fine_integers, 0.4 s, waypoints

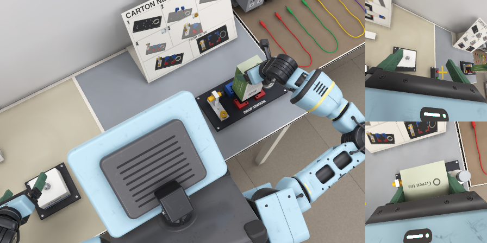R 534 -421 174, 52 9 -85, 16 -99 0, 84. L 377 360 288, 73 -25 -64, -1 -93 36, 110. Base. Camera 2 38 1331, 35 -14 -93, -36 -93 0
53373,-42141,17426,-29687,-2471,-8502,8427,37665,36018,28801,25696,1925,11067,11000,0,0,0

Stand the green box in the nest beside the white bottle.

53400,-42140,16380,-29600,-2447,-8674,8142,37658,36024,28803,25692,1925,11070,11000,22,31,3
